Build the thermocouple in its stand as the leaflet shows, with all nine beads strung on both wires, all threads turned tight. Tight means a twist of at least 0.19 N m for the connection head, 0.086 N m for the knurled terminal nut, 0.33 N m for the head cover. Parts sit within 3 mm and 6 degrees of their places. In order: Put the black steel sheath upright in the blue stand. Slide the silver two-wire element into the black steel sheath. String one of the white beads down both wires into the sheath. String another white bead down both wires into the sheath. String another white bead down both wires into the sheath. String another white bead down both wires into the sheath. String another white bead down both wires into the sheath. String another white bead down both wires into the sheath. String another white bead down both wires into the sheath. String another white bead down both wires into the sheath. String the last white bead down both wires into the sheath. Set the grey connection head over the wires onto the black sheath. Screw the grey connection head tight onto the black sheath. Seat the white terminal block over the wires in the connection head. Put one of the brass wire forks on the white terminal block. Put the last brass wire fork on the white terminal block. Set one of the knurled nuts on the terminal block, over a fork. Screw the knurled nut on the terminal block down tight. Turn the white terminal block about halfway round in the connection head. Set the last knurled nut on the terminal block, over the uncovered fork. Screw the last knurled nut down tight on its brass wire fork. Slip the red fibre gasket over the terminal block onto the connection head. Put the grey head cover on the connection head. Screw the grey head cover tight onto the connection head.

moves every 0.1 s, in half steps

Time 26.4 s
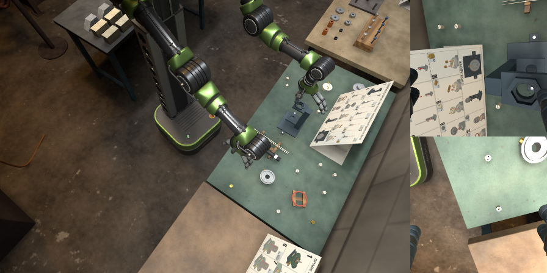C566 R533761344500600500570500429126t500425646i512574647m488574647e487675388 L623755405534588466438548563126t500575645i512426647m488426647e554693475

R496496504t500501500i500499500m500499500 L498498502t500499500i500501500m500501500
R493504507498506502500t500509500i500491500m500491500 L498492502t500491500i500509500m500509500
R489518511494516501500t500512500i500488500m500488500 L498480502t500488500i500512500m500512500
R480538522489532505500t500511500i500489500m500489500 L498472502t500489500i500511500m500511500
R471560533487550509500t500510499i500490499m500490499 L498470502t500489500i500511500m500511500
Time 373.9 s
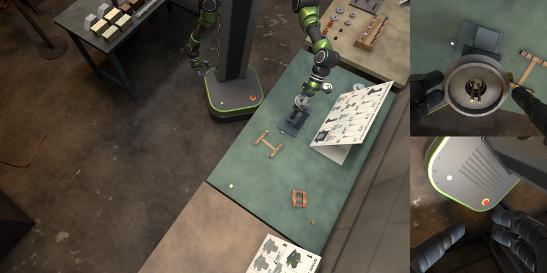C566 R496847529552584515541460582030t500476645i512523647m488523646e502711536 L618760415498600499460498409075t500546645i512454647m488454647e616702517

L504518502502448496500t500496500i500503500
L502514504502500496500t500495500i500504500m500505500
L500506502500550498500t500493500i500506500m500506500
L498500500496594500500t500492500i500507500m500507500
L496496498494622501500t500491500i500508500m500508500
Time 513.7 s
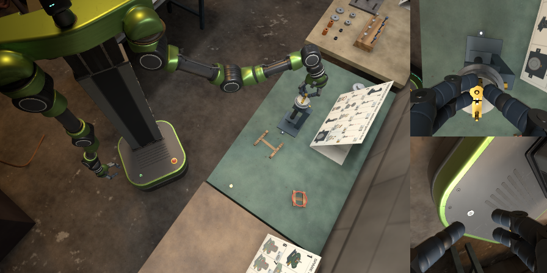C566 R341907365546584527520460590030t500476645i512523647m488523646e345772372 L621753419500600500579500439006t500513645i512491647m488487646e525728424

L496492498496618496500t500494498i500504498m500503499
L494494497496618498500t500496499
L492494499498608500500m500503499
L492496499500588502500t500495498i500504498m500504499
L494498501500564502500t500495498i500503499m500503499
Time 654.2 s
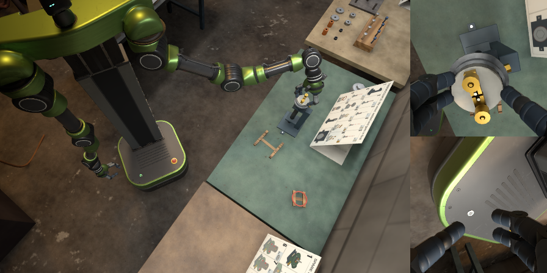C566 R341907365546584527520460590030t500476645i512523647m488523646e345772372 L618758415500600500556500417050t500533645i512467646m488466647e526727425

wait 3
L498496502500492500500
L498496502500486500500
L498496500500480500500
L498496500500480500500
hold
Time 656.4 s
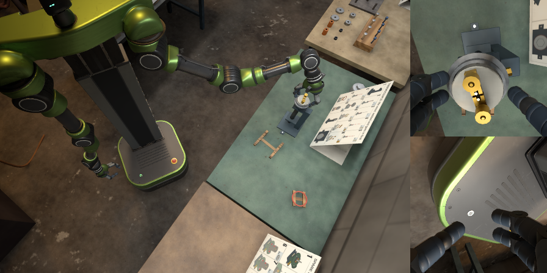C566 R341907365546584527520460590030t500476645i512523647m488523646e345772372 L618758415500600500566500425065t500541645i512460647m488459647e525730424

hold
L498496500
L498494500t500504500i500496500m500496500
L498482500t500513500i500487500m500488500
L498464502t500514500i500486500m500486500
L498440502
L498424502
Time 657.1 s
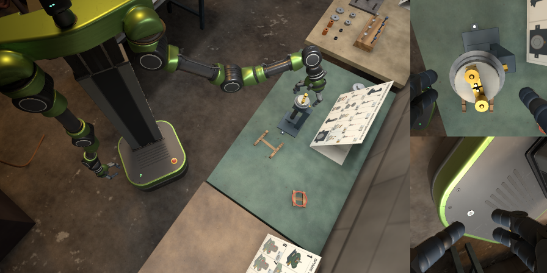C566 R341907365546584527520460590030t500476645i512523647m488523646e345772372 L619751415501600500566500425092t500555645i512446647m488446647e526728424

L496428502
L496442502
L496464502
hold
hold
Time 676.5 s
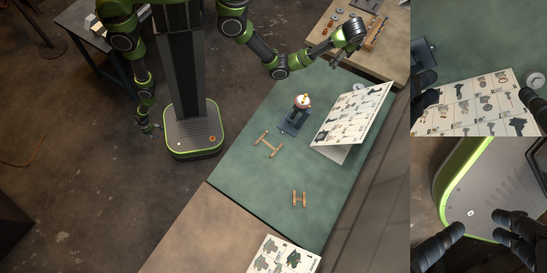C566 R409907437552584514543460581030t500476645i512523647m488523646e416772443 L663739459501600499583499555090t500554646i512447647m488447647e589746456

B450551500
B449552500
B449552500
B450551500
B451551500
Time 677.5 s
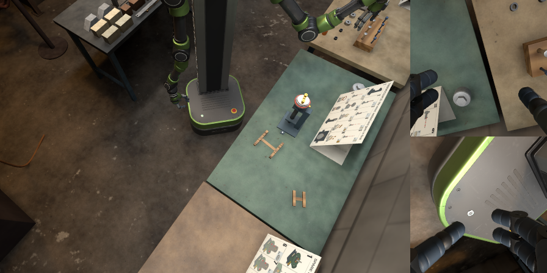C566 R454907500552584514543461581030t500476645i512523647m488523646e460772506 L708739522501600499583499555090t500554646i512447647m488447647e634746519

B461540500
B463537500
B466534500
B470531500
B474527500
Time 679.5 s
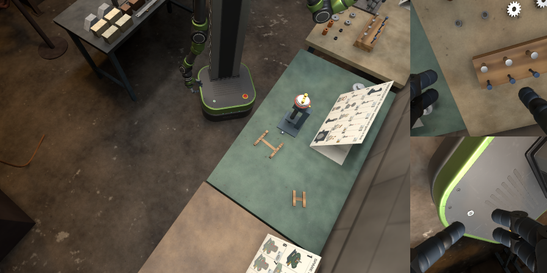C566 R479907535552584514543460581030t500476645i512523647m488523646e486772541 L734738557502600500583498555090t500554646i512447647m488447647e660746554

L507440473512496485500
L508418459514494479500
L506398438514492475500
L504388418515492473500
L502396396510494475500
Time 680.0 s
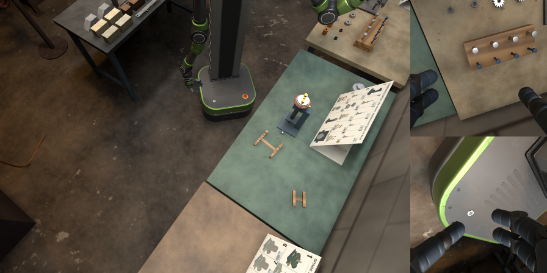C566 R480907535552584514543460581030t500476645i512523647m488523646e486772541 L736720546517598510579480558090t500554646i512447647m488447647e664740544

L500412375508498479500
L501442361501504486500
L500470351497510494500
L501502349494514501500
L499526349491516507500
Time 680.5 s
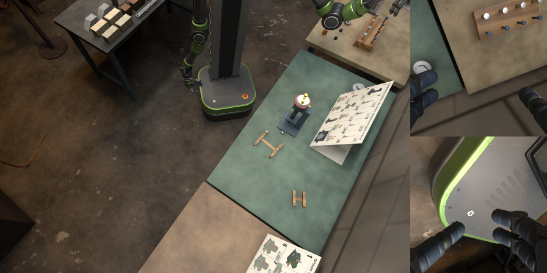C566 R480907535552584514543460581030t500476645i512523647m488523646e486772541 L737712516524597509580475554090t500554646i512447647m488447647e664732526

L492546353491518513500
L488560358492520515500
L481576366496522518500
L474590375500524518500
L469606388504526520500
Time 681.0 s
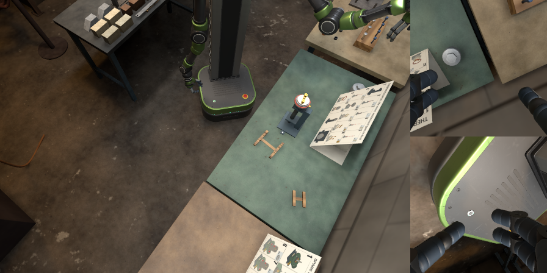C566 R480907535552584514543460581030t500476645i512523647m488523646e486772541 L733727487513599504590486542090t500554646i512447647m488447647e659731516

L467618406510530521500
L467632430516534520500
L468644453520536518500
L473652469521538516500
L480654480517538514500
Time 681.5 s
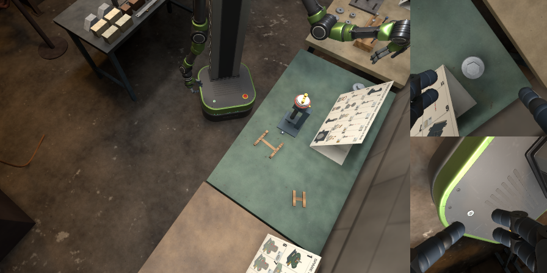C566 R479907535552584514543460581030t500476645i512523647m488523646e486772541 L728753475502599514598495521090t500554646i512447647m488447647e651737513

L488656483509536509500
L494656483499530506500
L500654480486524503500
L502646476476516502500
L504628478472510501500
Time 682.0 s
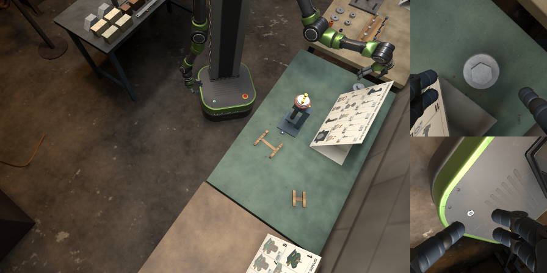C566 R480907535552584514543460581030t500476645i512523647m488523646e486772541 L727788469500599511600500499090t500554646i512447647m488447647e645746518

L504606480472504499500
L503578488
L501554494488500499500
L500530500
L500516502
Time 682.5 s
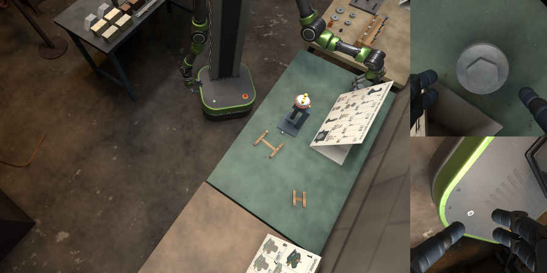C566 R480907535552584514543460581030t500476645i512523647m488523646e486772541 L728803467500600501600500498090t500554646i512447647m488447647e643749522

hold
hold
hold
hold
L501498508498492500500
L504502517498486500500
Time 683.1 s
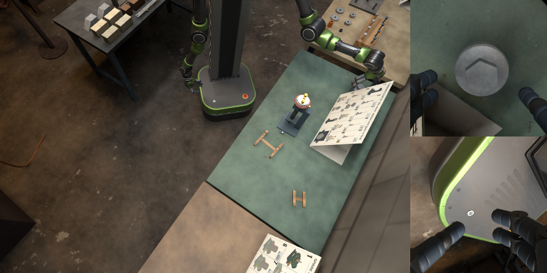C566 R479907535552584514543460581030t500476645i512523647m488523646e486772541 L728803468500600500600500500090t500554646i512447647m488447647e643749522

L506516519498484500500
L505530515498488500500
L501540508
L500542504500496498500
L498540502
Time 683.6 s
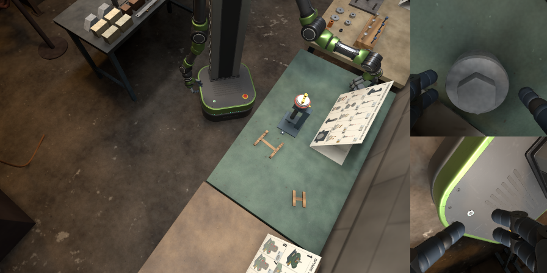C566 R480907535552584514543460581030t500476645i512523647m488523646e486772541 L729811470500600499600500507090t500554646i512447647m488447647e644749523

L498534502
L498520502
hold
hold
Lt500496500i500504500m500504500
Lt500495500i500505500
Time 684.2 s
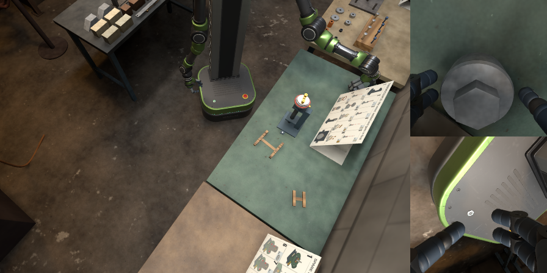C566 R480907535552584514543460581030t500476645i512523647m488523646e486772541 L729814470501600499600499507090t500554646i512447647m488447647e644749522

Li500505500m500505500
Lt500495500i500505500m500505500
Lt500495500i500505500m500505500
Lt500495500i500505500m500505500
Lt500495500i500505500m500505500
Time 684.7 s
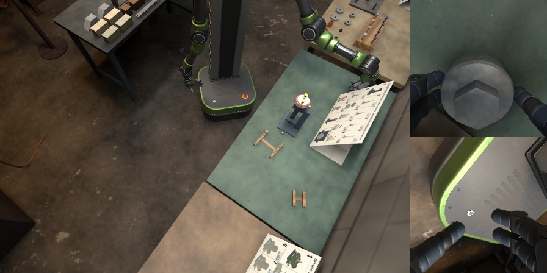C566 R479907535552584514543460581030t500476645i512523647m488523646e486772541 L729814470501600499600499507072t500545646i512456647m488455647e644749522

Lt500495500i500505500m500500499
Lt500499500i500501500m500499500
Lt500492499i500506500m500506500
Lt500484498i500513499m500514499
Lt500477496i500519498m500519498
hold
Lt500476496i500520498m500519498
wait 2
R500498500
R500492500e500492500 L498488500e502490498
R500480502e498480500 L498478500e502478498
R498468502e496466500 L498464500e502466498
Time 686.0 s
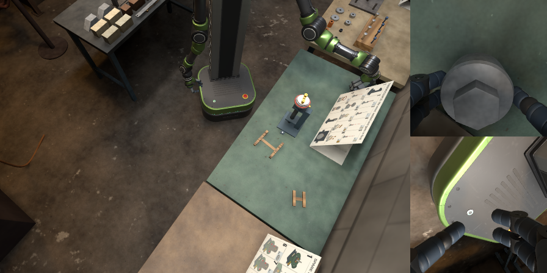C566 R480907535552584514543460581030t500476645i512523647m488523646e486771541 L729814470500600500600500507067t500542645i512458647m488456646e644748522

R498456502e498456500 L498452502e502454500
R498446500e508450501 L498440502e500448500
R500436500e526446501 L498430502e500446500
R500436502e526446501 L498430502e500444500
R500438502e522446500 L498434502e502446500
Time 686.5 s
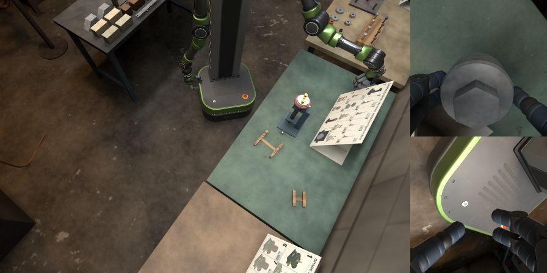C566 R480895535552584514543460581030t500476645i512523647m488523646e489761541 L729802470501600499600499507067t500542645i512458647m488456646e644738522

R500444502e504446500 L498442502e502446500
R498446500e498446500 L498442502e502444500
R496446502e496446500 L498442502e502444500
R498444502e502446500 L498440502e502444500
R500446502e498446500 L498442502e502444498
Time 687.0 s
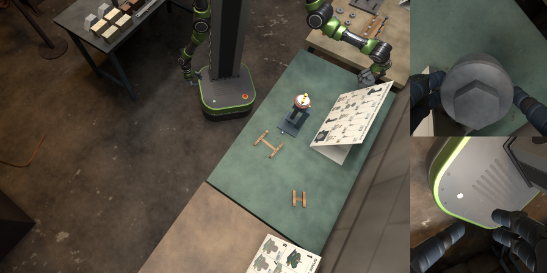C566 R480883535552584514543460581030t500476645i512523647m488523646e490749541 L729790470501600499600499507067t500542645i512458647m488456646e644726522

R500446500e500446500 L498440502e502444500
R498444500e502446500 L498440502e502444500
R498446500e498446500 L498440502e502444500
R498446502e500446500 L498442502e502444498
R498448502e496446500 L498444502e502444498
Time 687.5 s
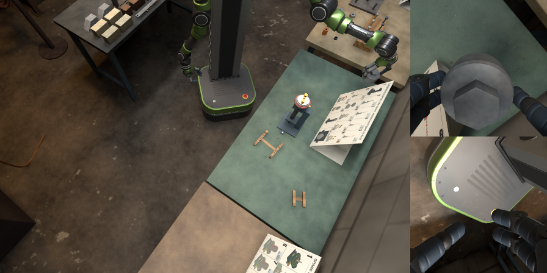C566 R480872535552584514543460581030t500476645i512523647m488523646e490738541 L729779470501600499600499507067t500542645i512458647m488456646e644715522

R498448502e496446500 L498444502e502444498
R500444502e502446500 L498440502e502444500
R500446502e500444500 L498440502e502444500
R500446500e502446500 L498440502e502444500
R498448500e498446500 L496442502e502446498
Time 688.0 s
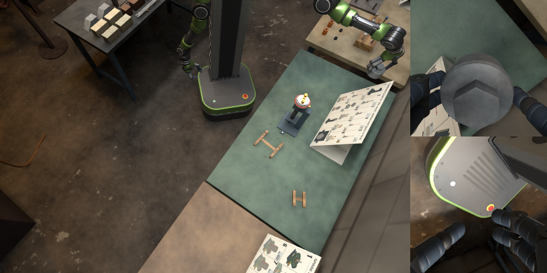C566 R480861535552584514543460581030t500476645i512523647m488523646e490727541 L729767470501600499600499507067t500542645i512458647m488456646e644704522

R498446500e500446500 L496442502e502446498
R498446502e500446500 L496442502e502444498
R498448502e494446499 L498444502e502444498
R498454502e478446500 L498452502e502444498
R498466502e466452501 L498462502e502450498
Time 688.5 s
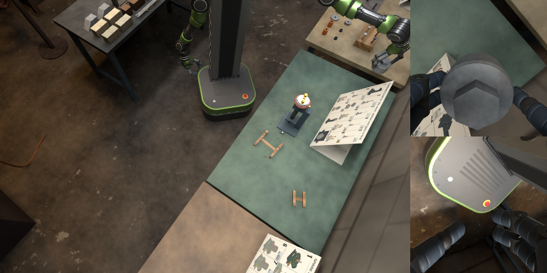C566 R480850535552584514543460581030t500476645i512523647m488523646e489715541 L729757470501600499600499507067t500542645i512458647m488456646e644693522

R500478502e474468501 L498474502e502466498
hold
hold
hold
hold
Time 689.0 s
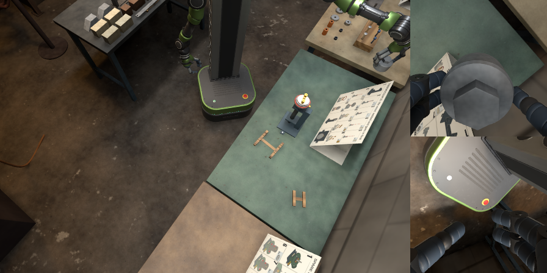C566 R480847535552584514543460581030t500476645i512523647m488523646e486711541 L729754470501600499600499507067t500542645i512458647m488456646e644688522

L482490494
L465488487
L438484474
L415482464500498500500
L390476449500496502500
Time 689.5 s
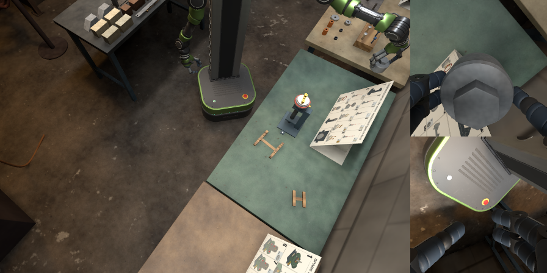C566 R480847535552584514543460581030t500476645i512523647m488523646e486711541 L723753467501600499600499507067t500542645i512458647m488456646e638692522

L373474439500492502500
L362472434500488502500
L358472434500486500500
L356472434500482502500
L356470434502480502500
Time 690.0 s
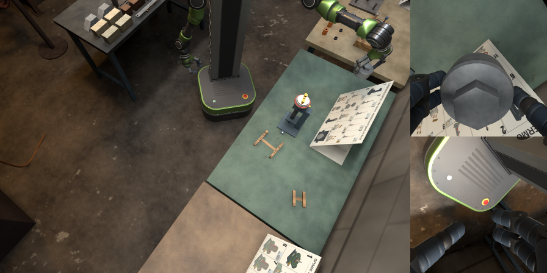C566 R480847535552584514543460581030t500476645i512523647m488523646e486711541 L694748453501600499599499515067t500542645i512458647m488456646e625697520

L358470432502480502500
L358470432502480502500
L358472432500480502500
L356470432500480502500
L356472432500480502500
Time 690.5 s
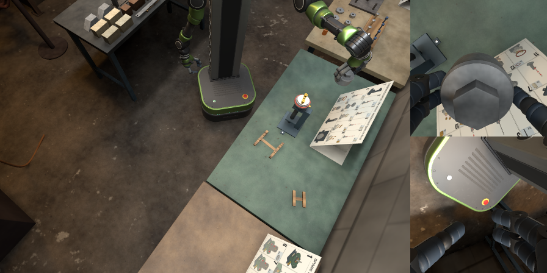C566 R480847535552584514543460581030t500476645i512523647m488523646e486711541 L664742438500600499595500530067t500542645i512458647m488456646e615696513

L356472434500482502500
L358472434500484500500
L360472434498488502500
L364474434492494501500
L369480439488498501500
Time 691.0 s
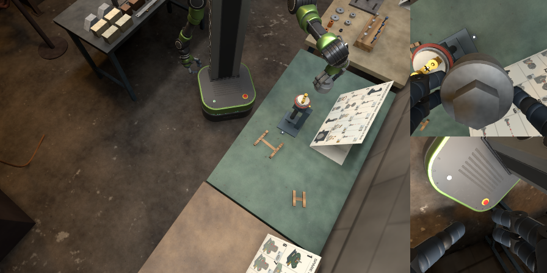C566 R480847535552584514543460581030t500476645i512523647m488523646e486711541 L635737424500600498592501540067t500542645i512458647m488456646e605691503

L390498451494498501500
L415516464504496502500
L448526477508496503500
L473528487508498503500
L488520497
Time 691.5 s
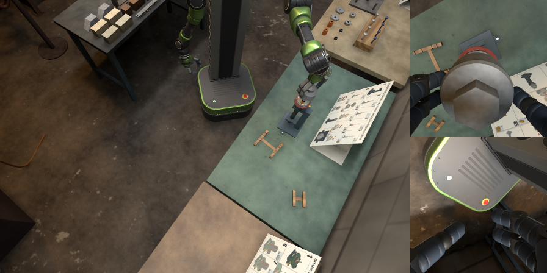C566 R479847535552584514543460581030t500476645i512523647m488523646e486711541 L618740416499600499591501541067t500542645i512458647m488456646e598686496

L498512502502500500500
L500504504
hold
hold
hold
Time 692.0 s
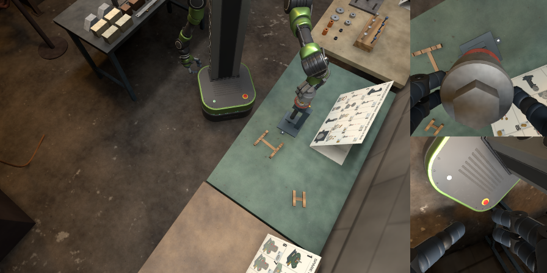C566 R479847535552584514543460581030t500476645i512523647m488523646e486711541 L618742416499600500591501541067t500542645i512458647m488456646e598685495

hold
hold
L504498502
hold
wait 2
L502506502500496500500
